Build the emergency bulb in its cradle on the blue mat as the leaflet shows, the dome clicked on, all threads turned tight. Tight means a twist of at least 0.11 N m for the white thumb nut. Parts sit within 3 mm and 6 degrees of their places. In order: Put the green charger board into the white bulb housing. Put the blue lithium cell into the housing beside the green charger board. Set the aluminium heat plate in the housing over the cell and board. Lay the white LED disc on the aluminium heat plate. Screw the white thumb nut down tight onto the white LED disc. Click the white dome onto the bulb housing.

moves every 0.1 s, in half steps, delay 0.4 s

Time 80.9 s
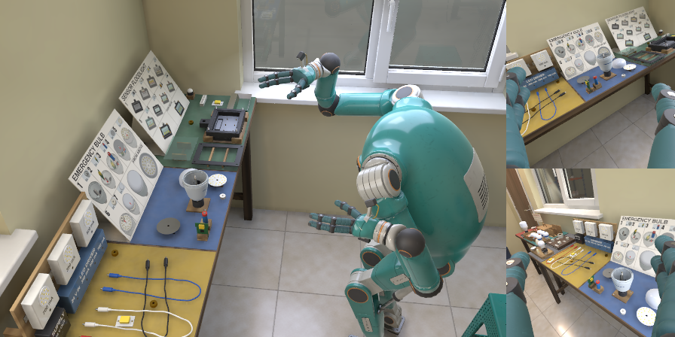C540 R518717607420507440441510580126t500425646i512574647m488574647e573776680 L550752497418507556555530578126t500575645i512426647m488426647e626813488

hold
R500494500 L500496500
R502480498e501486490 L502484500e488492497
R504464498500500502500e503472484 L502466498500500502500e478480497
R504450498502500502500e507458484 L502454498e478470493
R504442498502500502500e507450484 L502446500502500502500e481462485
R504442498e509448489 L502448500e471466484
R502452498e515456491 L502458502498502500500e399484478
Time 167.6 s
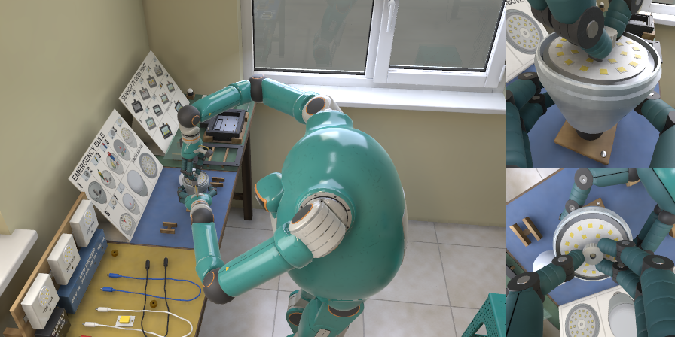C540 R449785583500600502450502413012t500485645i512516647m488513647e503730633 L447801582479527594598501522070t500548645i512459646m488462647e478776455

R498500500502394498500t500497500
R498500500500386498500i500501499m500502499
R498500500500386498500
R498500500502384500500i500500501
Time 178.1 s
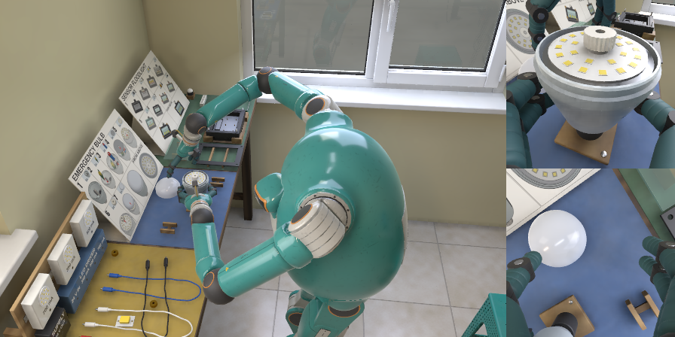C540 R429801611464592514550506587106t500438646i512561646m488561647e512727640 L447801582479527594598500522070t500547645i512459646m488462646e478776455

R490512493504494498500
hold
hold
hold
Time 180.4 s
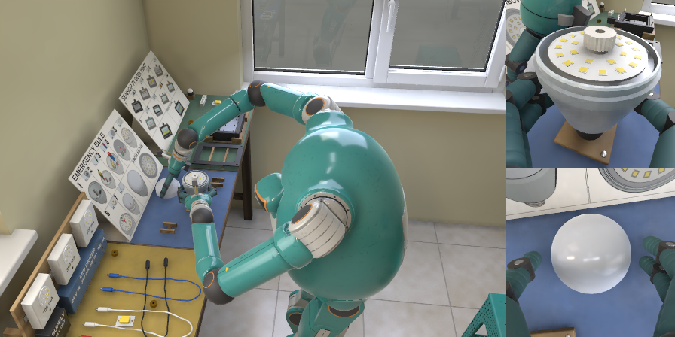C540 R419815605460591508520500598106t500438646i512561646m488561647e504736633 L447801582479527594598500522070t500547645i512459646m488462646e478776455

hold
Rt500509500i500491500m500492500
Rt500512500i500488500m500489500
Ri500488500m500488500
Rt500506499i500489500m500487500
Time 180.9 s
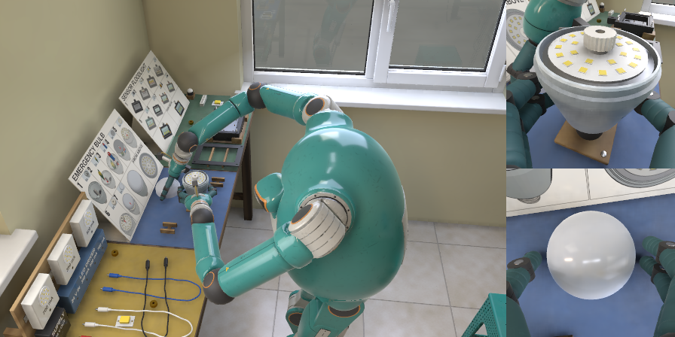C540 R419817605460591509520499598106t500438646i512561646m488561647e504737632 L447801582479527594598500522070t500547645i512459646m488462646e478776455

Rt500493500i500499500m500494501
Rt500497501i500497501m500499501
Rt500504501i500496500m500498501
Rt500512500i500489500m500490500
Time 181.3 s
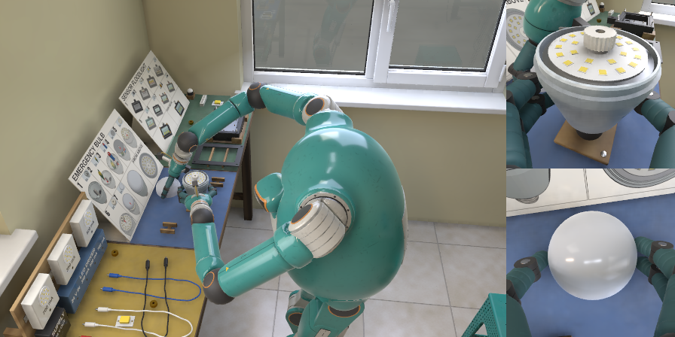C540 R419817605460591509520499598087t500448646i512550646m488553646e504737632 L447801582479527594598500522070t500547645i512459646m488462646e478776455

hold
Ri500489500m500488501
R500492498498502500500t500509500i500488500m500489501
R500474498496504500500
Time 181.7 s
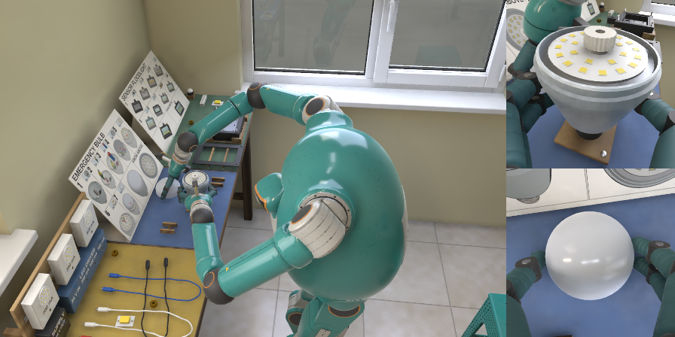C540 R419817605460591509520499598086t500447646i512548647m488552646e504737632 L447801582479527594598500522070t500547645i512459646m488462646e478776455

R500446500496510500500t500511500m500492500
R502420498496520498500
R506404492498530498500e494450504
R517400485498538496500e488448497
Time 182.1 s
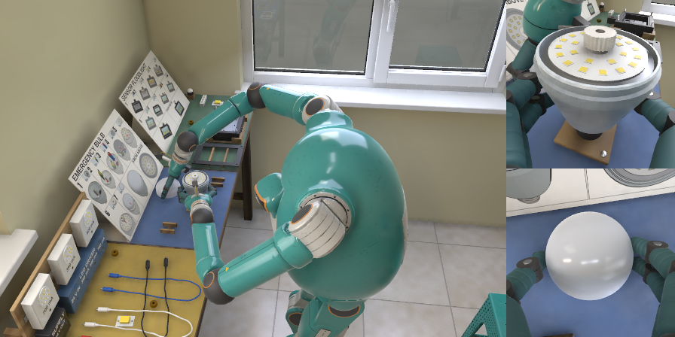C540 R419815605461591508521500598083t500447646i512546647m488548647e504736633 L447801582479527594598500522070t500547645i512459646m488462646e478776455

R530406474500544494500
R544416463504546494500
R561432450506548496500
R574446439506550498500
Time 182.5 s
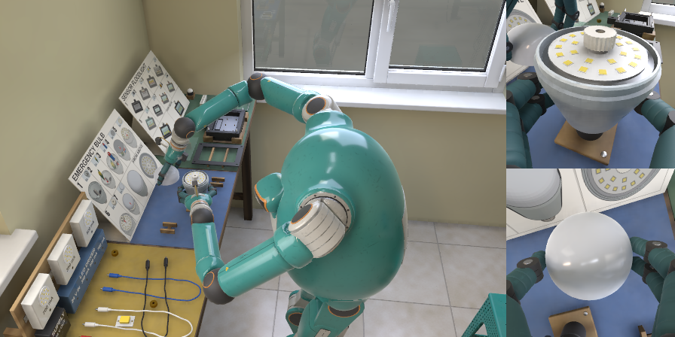C540 R421796604464592515541501591083t500447646i512546647m488548647e503726634 L447801582479527594598500522070t500547645i512459646m488462646e478776455

R580466435504544500500
R580486439504536502500
R567500450502526502500
R546510465500516502500
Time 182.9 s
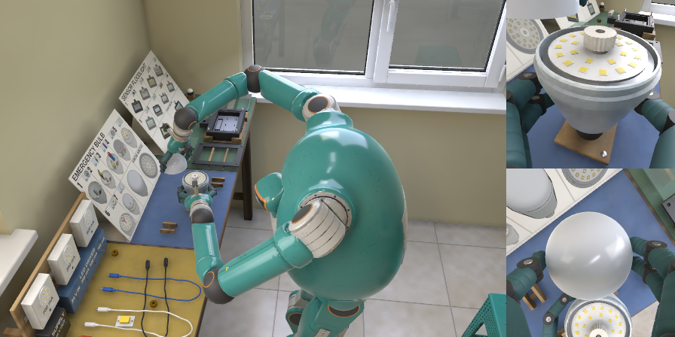C540 R434780594474592530571498570083t500447646i512546647m488548647e499720631 L447801582479527594598500522070t500547645i512459646m488462646e478776455

R525512480500508500500
hold
R502502498
hold
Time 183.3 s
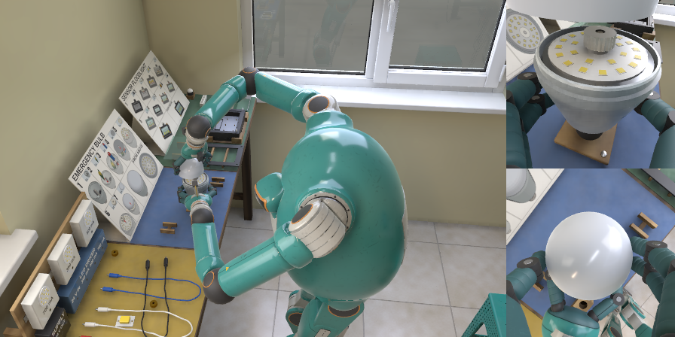C540 R448778583478591536584499555083t500447646i512546647m488548647e496721628 L447801582479527594598500522070t500547645i512459646m488462646e478776455

hold
R500510498502500498500
R502518496504500498500
R502518498
R500514500
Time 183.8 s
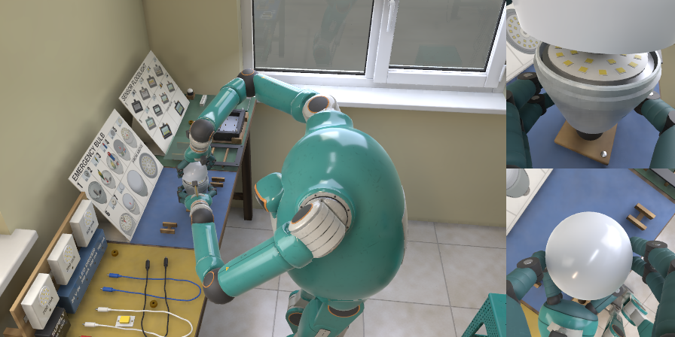C540 R449779582478591536584498554083t500447646i512546647m488548647e495722627 L447801582479527594598500522070t500547645i512459646m488462646e478776455

R500514500
R500512500
hold
R500502500
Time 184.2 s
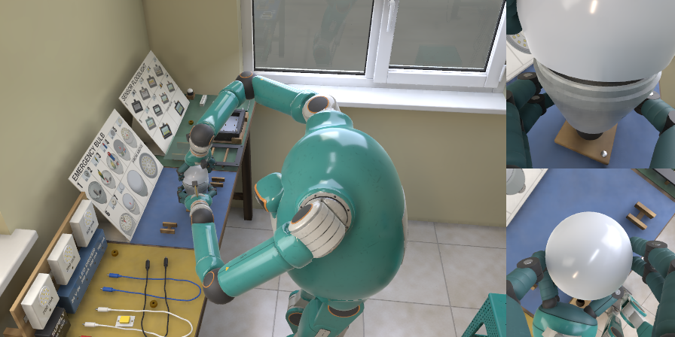C540 R449783582479590538584497554083t500447646i512546647m488548647e494724626 L447801582479527594598500522070t500547645i512459646m488462646e478776455

hold
hold
Rt500506500i500495500m500497500
Rt500499500i500500501m500500501
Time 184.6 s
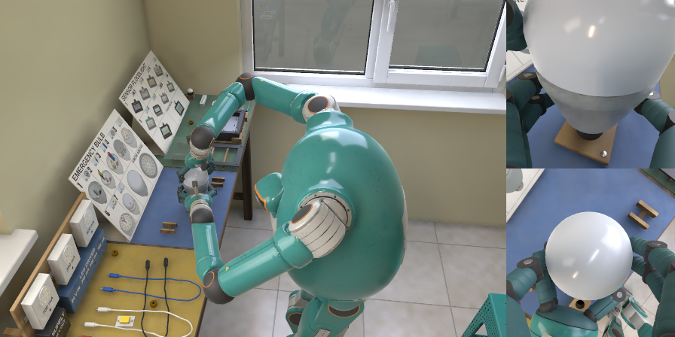C540 R449784582479590538584497554083t500447646i512546647m488548647e494725626 L447801582479527594598500522070t500547646i512459646m488462646e478776455

Rt500499500i500502500m500501500
Rt500498500i500502500m500502500
Rt500497500i500503500m500504500
Rt500495500i500508500m500506500
Rt500498500
Ri500505499
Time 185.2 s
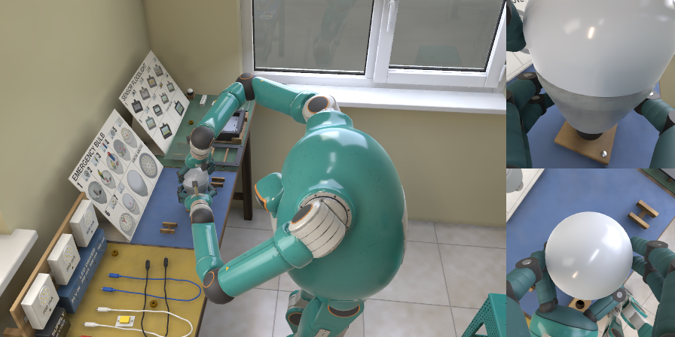C540 R449784582479590538584497554087t500445646i512548647m488550647e494725626 L447801582479527594598500522070t500547646i512459646m488462646e478776455

Rt500501500
hold
R500492500498500498500
R500476500492500496500
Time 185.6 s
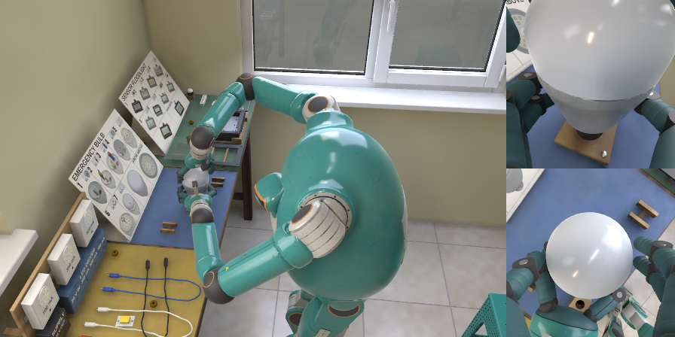C540 R449784582479590538584497554097t500442646i512555647m488556647e494725626 L447801582479527594598500522070t500547645i512459646m488462646e478776455

R498468502483500491500
R496470504473500486500
R496476504469500482500
R496478506467500482500
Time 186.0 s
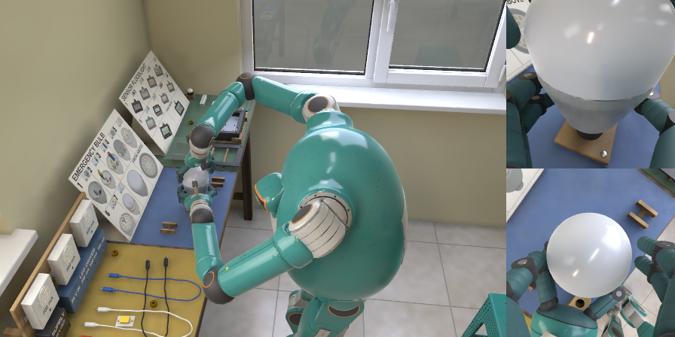C540 R449782582481591536584497554096t500442646i512556647m488556647e495723627 L447801582479527594598500522070t500547645i512459646m488462646e478776455

R496480506469500484500
R498482504475500486500
R498486502483500491500
R498494500492500496500
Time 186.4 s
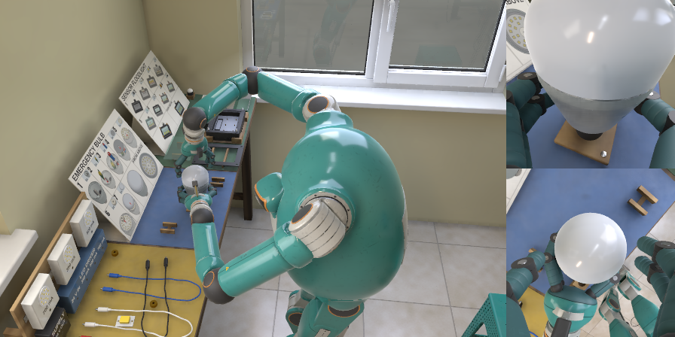C540 R449777582492599515584498554096t500442646i512556647m488556647e500721631 L447801582479527594598500522070t500547645i512459646m488462646e478776455

hold
hold
R502502500t500509500i500492500m500493500
Rt500513500i500488500m500490500
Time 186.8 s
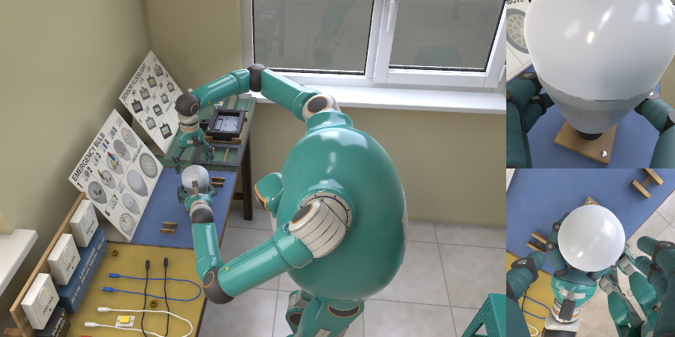C540 R448774583500600502584500554096t500442646i512556647m488556647e502720633 L447801582479527594598500522070t500547645i512459646m488462646e478776455

R500502500500502500500i500488500m500490500
R500502500t500506500i500488500m500490500
Rt500503500i500488500m500489500
R500502500t500504500i500488500m500489500
Rt500506500i500488500m500488500
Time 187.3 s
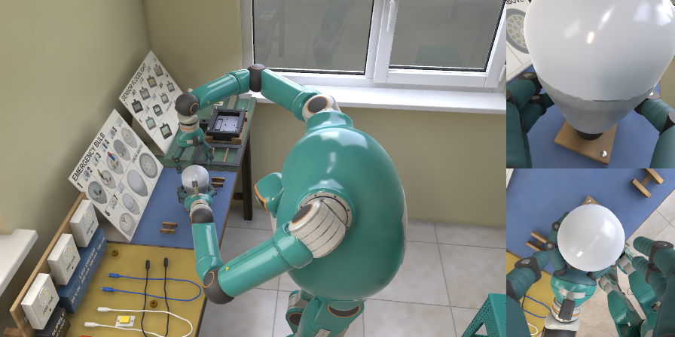C540 R448774583500600502584499554079t500452646i512547647m488549647e502720633 L447801582479527594598500522070t500547646i512459646m488462646e478776455

R500502500t500509500i500488500m500488500
Rt500512500i500488500m500487500
Rt500512500i500495500m500492500
R500502500t500513500i500496500m500493500
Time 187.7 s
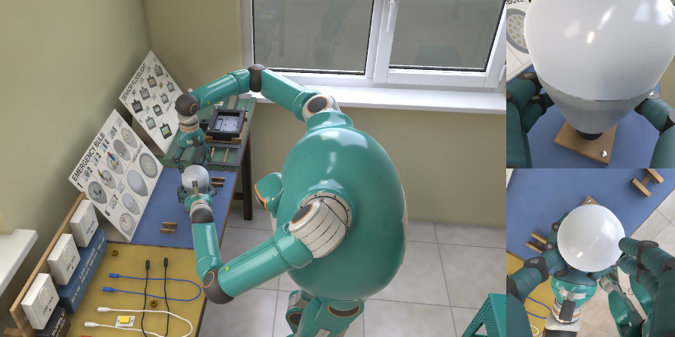C540 R448775583500600502585499553061t500457646i512533647m488537647e502721633 L447801582479527594598500522070t500547646i512459646m488462646e478776455

Rt500505499i500496499m500495499
Rt500517494i500485496m500484495
R500502498t500504499i500498500m500497499
R500508498t500515495i500491497m500490496
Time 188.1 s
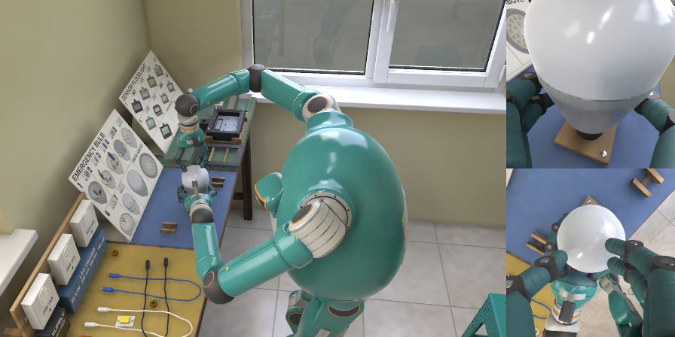C540 R448775583500600502585499553036t500470646i512522647m488524647e502721633 L447801582479527594598500522070t500547645i512459646m488462646e478776455

R500512500t500496503i500506502m500506502
R500516500i500507502m500507502
R500520500i500509503m500509503
R502526502500500498500t500497501i500508503m500509503
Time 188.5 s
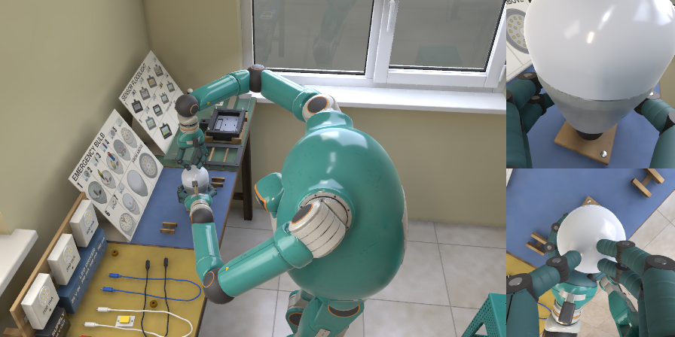C540 R448776582500600502585499553015t500482643i512514645m488514645e502721633 L447801582479527594598500522070t500547645i512459646m488462646e478776455

R502530502i500508503
R502532502i500509504m500509504
Ri500510505m500510505
Ri500510505m500511505
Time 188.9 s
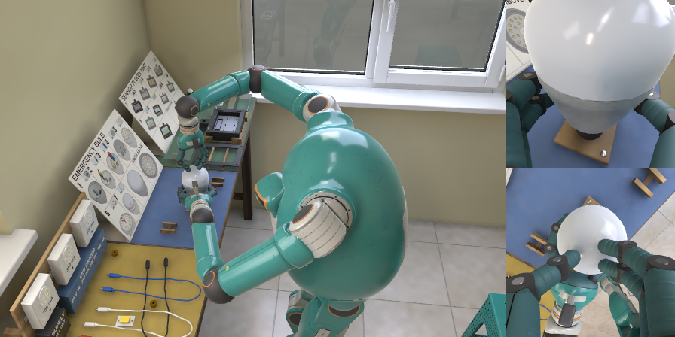C540 R448776582499600502585500553020t500479646i512516644m488516644e502721633 L447801582479527594598500522070t500547646i512459646m488462646e478775455

Ri500511506m500511506
R500528502t500495500i500517505m500517505
R500520502t500487500i500528504m500528504
R502510504t500479500i500539501m500540501
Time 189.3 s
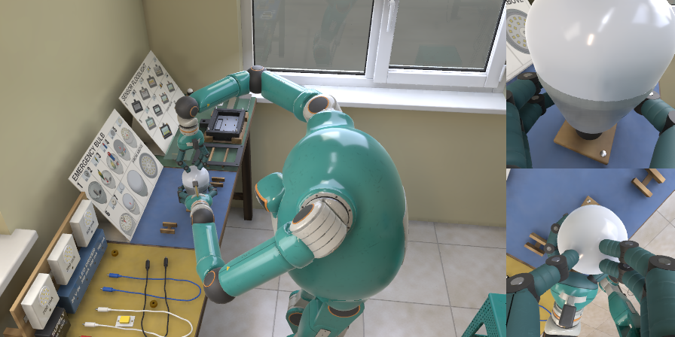C540 R448777582500600502585499553021t500479646i512517644m488517644e502722633 L447801582479527594598501522070t500547646i512459646m488462646e478776456

R504502504t500475500i500547497m500548497 Lt500481499i500515498m500512499
R500486502t500475500i500529497m500531496
R500484498i500506499m500507499
Ri500494501m500493501
Ri500492501m500491502
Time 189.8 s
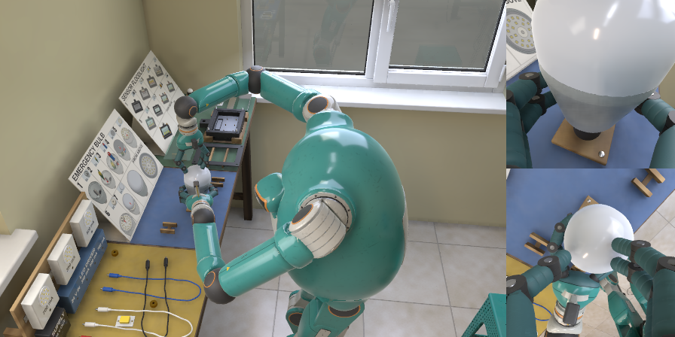C540 R448778583502600502585497553067t500463646i512546648m488546648e501722633 L447802583479527594598500522069t500548646i512460646m488463646e478776455

R500502500
hold
hold
hold
